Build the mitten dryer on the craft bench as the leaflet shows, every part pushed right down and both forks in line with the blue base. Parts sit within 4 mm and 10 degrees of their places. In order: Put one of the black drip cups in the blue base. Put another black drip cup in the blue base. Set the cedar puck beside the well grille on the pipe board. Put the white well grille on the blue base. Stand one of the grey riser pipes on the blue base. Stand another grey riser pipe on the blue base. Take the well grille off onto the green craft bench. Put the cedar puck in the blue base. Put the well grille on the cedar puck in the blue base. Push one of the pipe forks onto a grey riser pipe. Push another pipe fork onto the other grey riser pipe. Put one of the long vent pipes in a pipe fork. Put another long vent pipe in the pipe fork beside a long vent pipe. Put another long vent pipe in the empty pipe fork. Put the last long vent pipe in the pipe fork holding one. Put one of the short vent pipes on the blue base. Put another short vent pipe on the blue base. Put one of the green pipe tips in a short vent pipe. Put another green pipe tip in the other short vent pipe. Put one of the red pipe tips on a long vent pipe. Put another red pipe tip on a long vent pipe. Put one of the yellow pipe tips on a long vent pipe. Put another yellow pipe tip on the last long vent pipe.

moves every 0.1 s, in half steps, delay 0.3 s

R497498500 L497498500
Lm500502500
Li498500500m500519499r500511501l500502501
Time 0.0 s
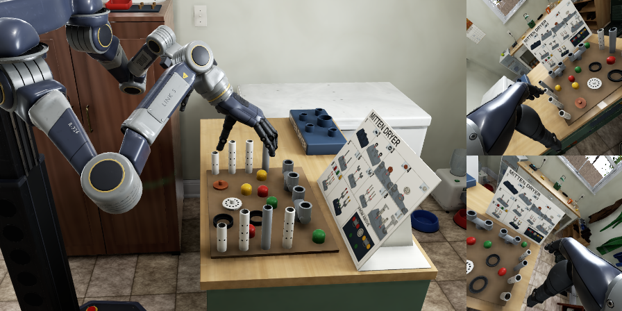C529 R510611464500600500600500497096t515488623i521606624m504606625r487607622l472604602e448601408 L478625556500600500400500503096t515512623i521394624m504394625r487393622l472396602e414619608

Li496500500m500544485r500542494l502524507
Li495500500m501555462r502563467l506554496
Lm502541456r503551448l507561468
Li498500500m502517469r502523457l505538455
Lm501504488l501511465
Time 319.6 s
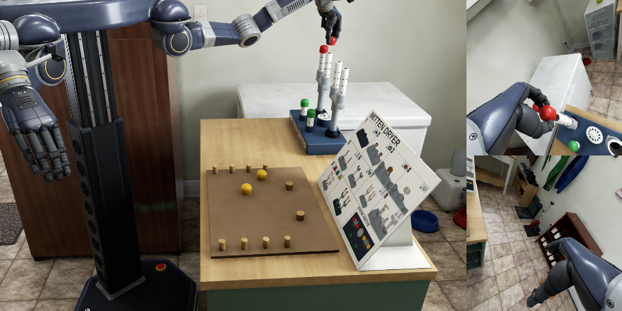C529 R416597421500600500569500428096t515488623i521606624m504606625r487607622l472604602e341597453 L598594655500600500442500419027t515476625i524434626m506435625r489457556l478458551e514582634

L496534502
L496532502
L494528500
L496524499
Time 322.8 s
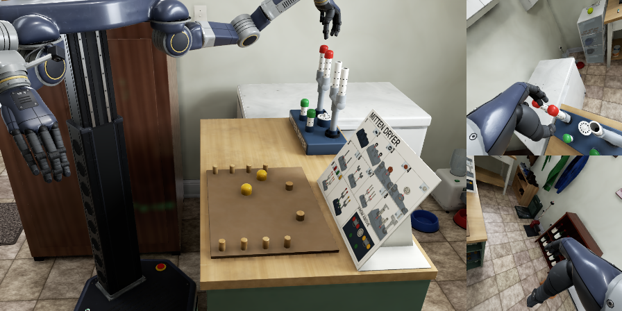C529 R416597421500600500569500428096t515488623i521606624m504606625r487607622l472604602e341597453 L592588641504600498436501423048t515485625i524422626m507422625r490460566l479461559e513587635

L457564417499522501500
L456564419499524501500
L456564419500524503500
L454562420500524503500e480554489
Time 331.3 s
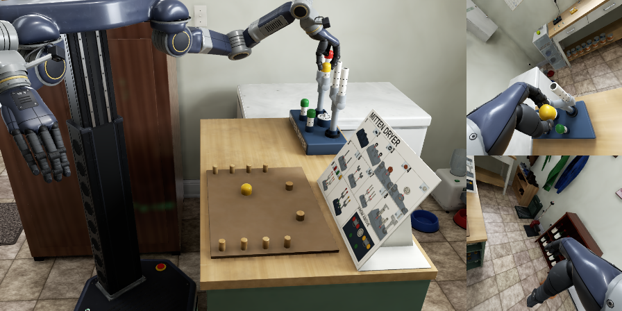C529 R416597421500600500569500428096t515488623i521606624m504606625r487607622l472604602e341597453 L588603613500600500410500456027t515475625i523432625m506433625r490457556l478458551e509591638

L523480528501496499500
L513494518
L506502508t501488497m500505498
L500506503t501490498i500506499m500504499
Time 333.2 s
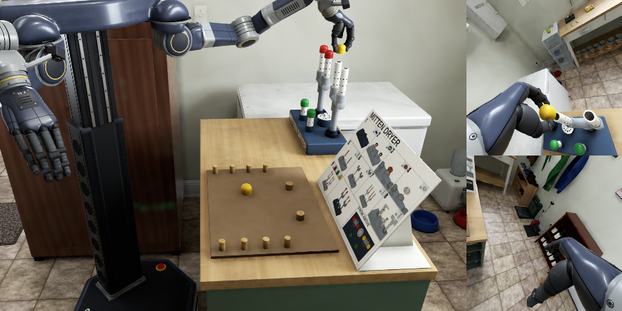C529 R416597421500600500569500428096t515488623i521606624m504606625r487607622l472604602e341597453 L600595625500600500413500451027t515475625i524432626m506433625r490457556l478458551e513584635

L496528502
L496524502
L496522502496500496500
L496522502494500494500
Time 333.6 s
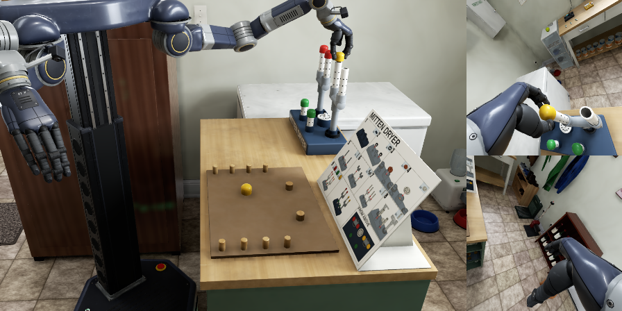C529 R416597421500600500569500428096t515488623i521606624m504606625r487607622l472604602e341597453 L599603625500600500413500451027t515475625i524432626m506433625r490457556l478458551e511588637

L496512502496500496500
hold
hold
hold
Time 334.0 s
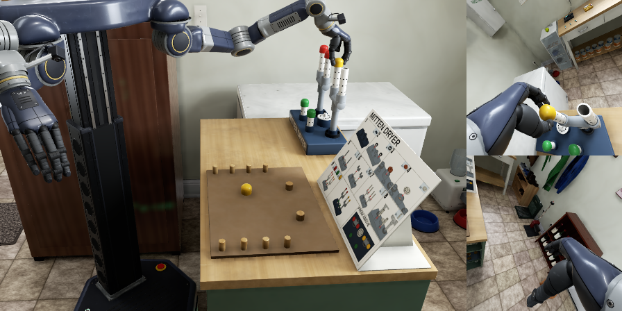C529 R416597421500600500569500428096t515488623i521606624m504606625r487607622l472604602e341597453 L599607625503600497413501451027t515475625i524432626m506433625r490457556l478458551e509593638

Lt501495499i499503499m500502499
L497496500t501500500i500501500m500501500
Lt500501500i500498500m500498500
Lt500502500i500497500m500497500
Lt500503500i500496500m500496500
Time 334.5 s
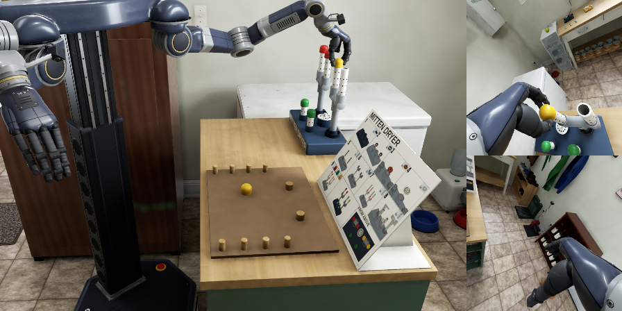C529 R416597421500600500569500428096t515488623i521606624m504606625r487607622l472604602e341597453 L599607625503600497413501451029t515476625i524432626m506433625r490457556l478458551e509593638

Lt500507500i500493500m500492500r500501502l500501501
Lr500500504l501503503
Lr500501504l500501504
Lt500499500i500501500m500501500r500503504l500501503
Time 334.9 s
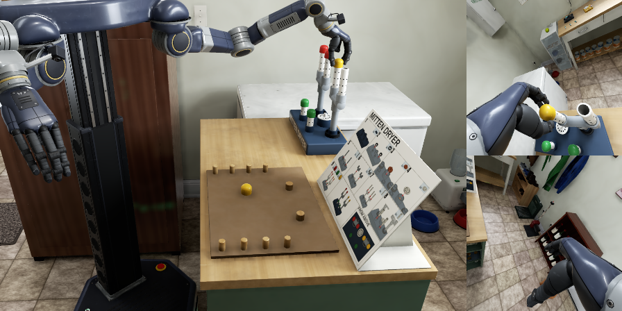C529 R416597421500600500569500428096t515488623i521606624m504606625r487607622l472604602e341597453 L599607625503600497413501451035t515478625i524428626m506429625r490457556l478458551e509593638

L497482503t500502500i500498500m500498500r500503504l501501505
L497456503m500498500r500501504
L487438488500502500500r500499503l501500504
L468434467500504500500r500500502l500500502
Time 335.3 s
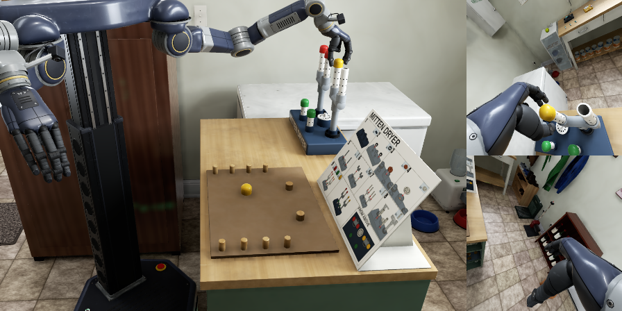C529 R416597421500600500569500428096t515488623i521606624m504606625r487607622l472604602e341597453 L599607625503600497413501451044t515483625i524424626m506424625r490459561l478460555e509593638

L451460447500510500500r500500502e497488506
L438506435500514500500e486522512
L433542431500516503500e482546510
L435556429500518503500e480554506
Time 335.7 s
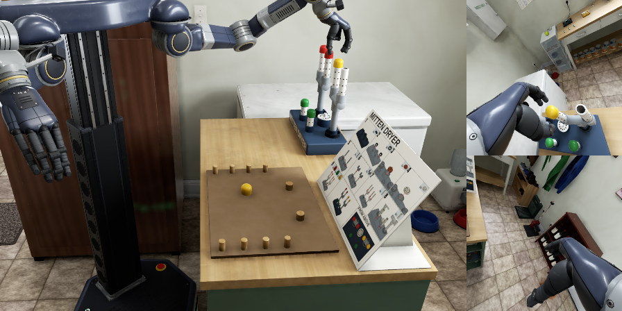C529 R416597421500600500569500428096t515488623i521606624m504606625r487607622l472604602e341597453 L594594618503600497411502455048t515485625i524422626m506421625r490460565l479461559e510587638

L436562431500520503500e479554505
L436564431499522501500
L436562431499522501500
L438560432501522501500
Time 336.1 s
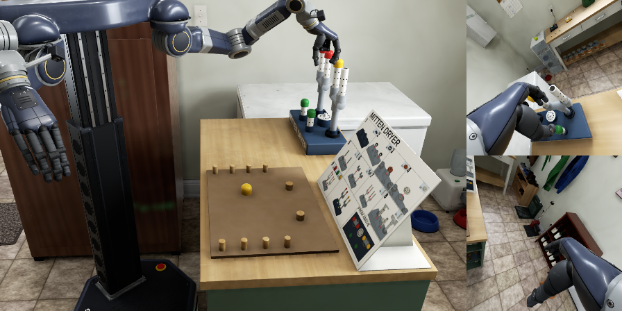C529 R416597421500600500569500428096t515488623i521606624m504606625r487607622l472604602e341597453 L579605603502600498406501467048t515485625i524422626m506421625r490460566l479461560e506598640

L438560432501524501500e480548492
L438560432499524501500e479544493
L436560433499524501500e479544491
L436560433501526501500e480544486
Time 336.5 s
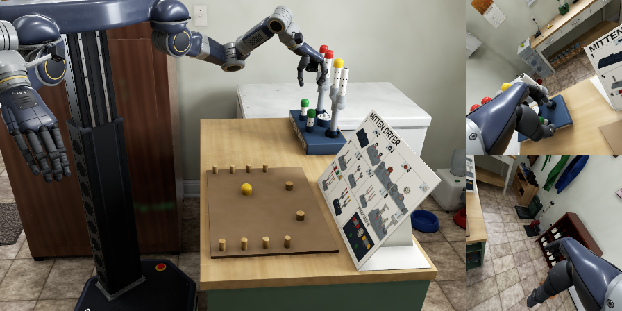C529 R416597421500600500569500428096t515488623i521606624m504606625r487607622l472604602e341597453 L566619587502600498401501484048t515485625i524422626m506421625r490460566l479461560e501610639

L438560432501526501500e480542483
L439560431499524501500e478540482
L438560432499524501500e480538481
L438560432500524500500e483536481
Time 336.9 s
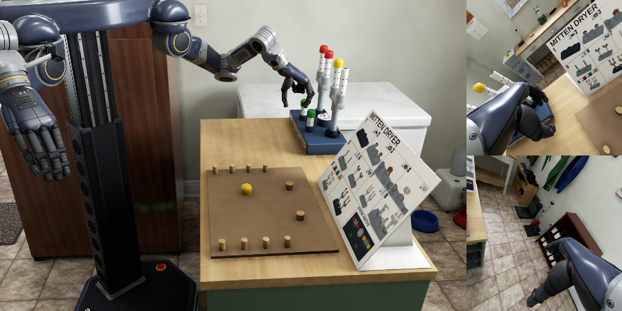C529 R416597421500600500569500428096t515488623i521606624m504606625r487607622l472604602e341597453 L552632572501600499400501503048t515485625i524422626m506421625r490460566l479461560e496620636

L438560432500522500500e484534479
L438560432500522500500e487530476
L439560433500522500500e490528476
L439560433500520500500e494528472
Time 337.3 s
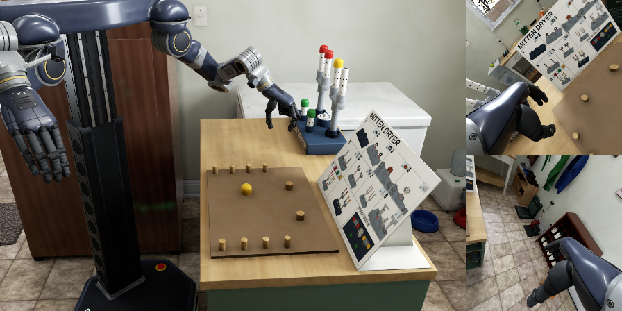C529 R416597421500600500569500428096t515488623i521606624m504606625r487607622l472604602e341597453 L539646557500600499402501520048t515485625i524422626m506421625r490460566l479461560e492628632

L438560435500518500500e495526468
L439560436501516501500e498524465
L446552443500512500500e499520466
L458540454500510500500
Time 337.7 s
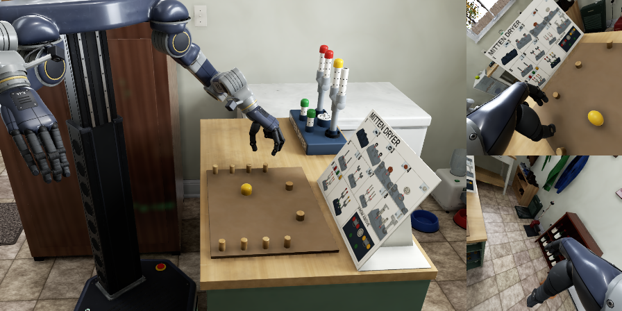C529 R416597421500600500569500428096t515488623i521606624m504606625r487607622l472604602e341597453 L525659542500600499406501535048t515485625i524422626m506421625r490460566l479461560e490634626

L471528470
L481518482499504501500
L487510490
L493506496
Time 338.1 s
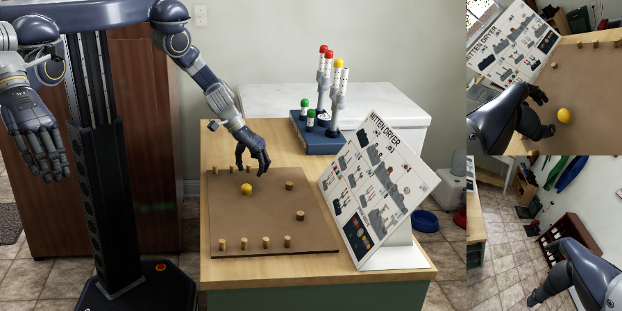C529 R416597421500600500569500428096t515488623i521606624m504606625r487607622l472604602e341597453 L516668531500600500409500542048t515485625i524422626m506421625r490460566l479461560e490637619

L496504499
hold
hold
hold
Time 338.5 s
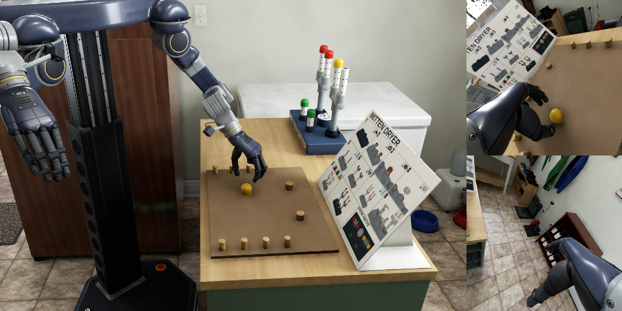C529 R416597421500600500569500428096t515488623i521606624m504606625r487607622l472604602e341597453 L514670529500600500410500543048t515485625i524422626m506421625r490460566l479461560e489638618

hold
hold
L502500504
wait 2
L500502503t500498500i500502500m500501500
L500516500t500496500
L500532500t501491499i499504499m500504499r500500498l500499499
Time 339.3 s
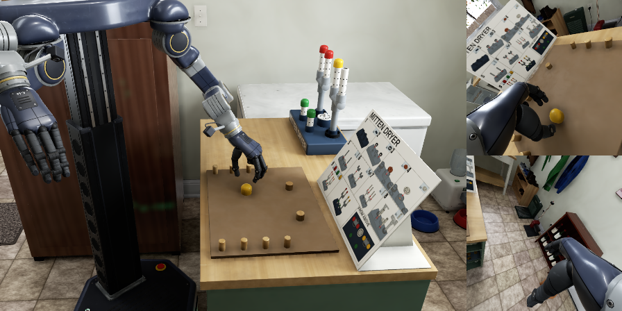C529 R416597421500600500569500428096t515488623i521606624m504606625r487607622l472604602e341597453 L514671530500600500410500543048t515485625i524422626m506421625r490460566l479461560e489638618

L500540500t500499500i500501500m500502500r501500500l501500500
L499538499t500502500r500500501
L500530500r500500501l500500501
L500522503
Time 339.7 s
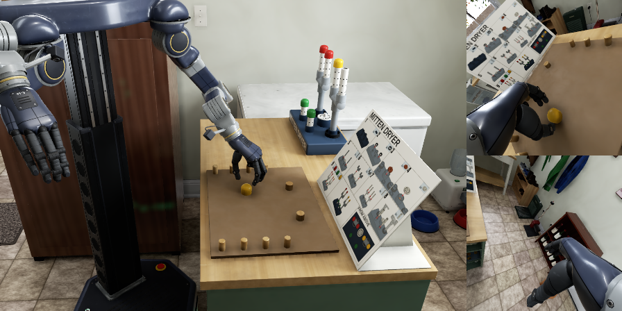C529 R416597421500600500569500428096t515488623i521606624m504606625r487607622l472604602e341597453 L514675529500600500410500543040t515479624i523425625m506424625r490460565l478461559e488639619

L497512503
hold
hold
hold
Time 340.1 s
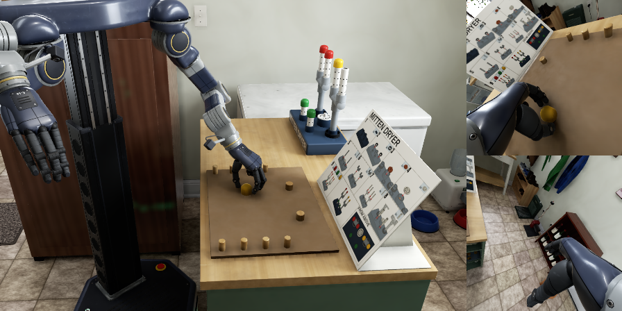C529 R416597421500600500569500428096t515488623i521606624m504606625r487607622l472604602e341597453 L514682529499600500410500543044t515483625i524424626m506424625r490460566l478461560e487639620

L501500501t500494500i500506500m500505500
L501502501
Li500506500m500505500
Lt500495500i500506500m500505500
Lt500495500i500506500m500505500
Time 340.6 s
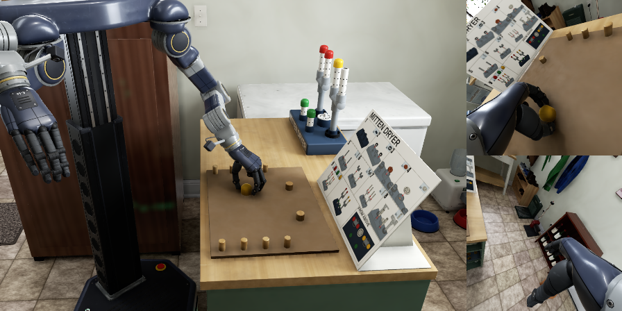C529 R416597421500600500569500428096t515488623i521606624m504606625r487607622l472604602e341597453 L514682529500600500410500543036t515479625i524428626m506428625r490460566l478461560e487639620

Lt500498500i500504500m500505500
Lt500501500i499501500m500502500
Lt500493498i499505499m500502499r500500499l501500499
L500496503t501486497i499507498m500503498r500500497l501500497
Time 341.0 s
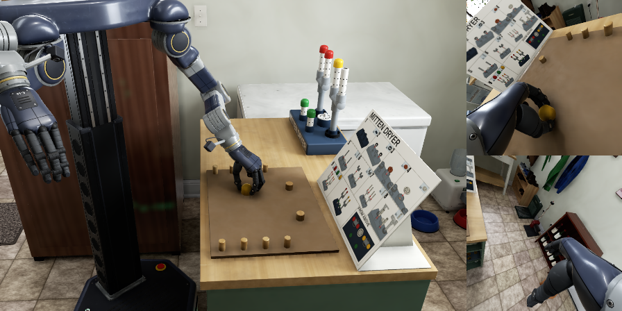C529 R416597421500600500569500428096t515488623i521606624m504606625r487607622l472604602e341597453 L514682529500600500410500543029t515477625i524433626m506433626r490460566l478461560e487639620

L500484503t502482496i499509498m500505498
L499472501i499509497m500506498r500500497l501500497
L499478501r500500497l501500497
Lt501485496m500507498r500500497
Lr500500497l500500498
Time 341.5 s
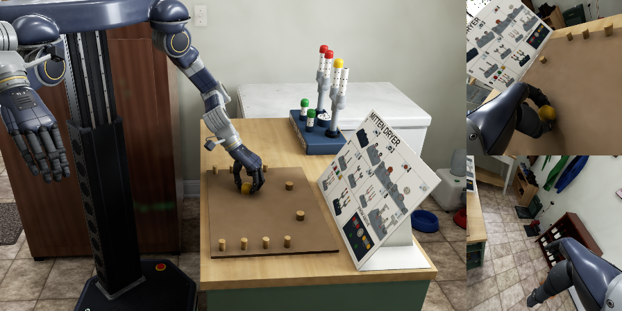C529 R416597421500600500569500428096t515488623i521606624m504606625r487607622l472604602e341597453 L514680529500600500410500543027t515475624i524433626m506433625r490460564l479461557e487639619

Lr500500497l500500498
hold
Lr500499498l500499498
L502498504
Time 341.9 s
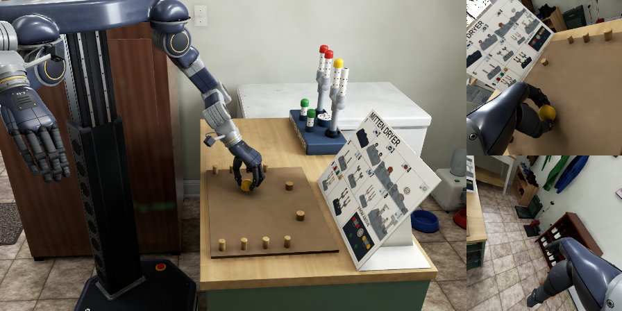C529 R416597421500600500569500428096t515488623i521606624m504606625r487607622l472604602e341597453 L514678529500600500410500543026t515475624i524434626m506433625r490460560l479461554e487639619

L513484515500498500500
L530468529500496500500r499499499l500499499
L546452544500494500500
L558440555500490500500e515472531
L562434559500488500500t502485496r500499499l500499499e518470528
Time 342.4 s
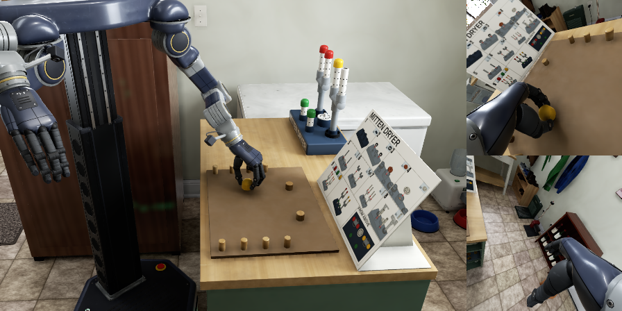C529 R416597421500600500569500428096t515488623i521606624m504606625r487607622l472604602e341597453 L517676531500600500409500542026t515475624i524434625m506433625r490459558l479460552e488638621

L563432558500486500500e518472525
L562432557500486500500e519472521
L563434558501486499500e520470519
L563434558501484499500e523468516
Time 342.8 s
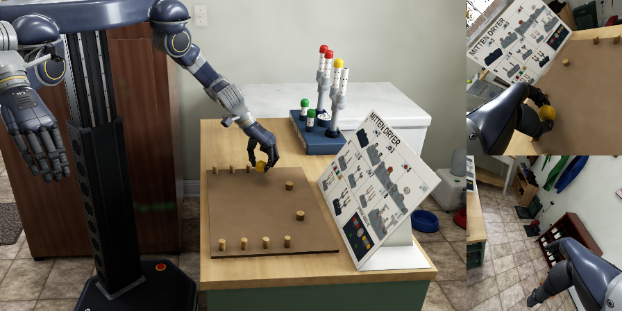C529 R416597421500600500569500428096t515488623i521606624m504606625r487607622l472604602e341597453 L529663542500600500406500535026t515475624i524434625m506433625r490458556l478458551e491631628

L562434559500482500500e524464515
L562434559500482500500e527462515
L563434558500482500500e527460512
L562432557500482500500e529456511
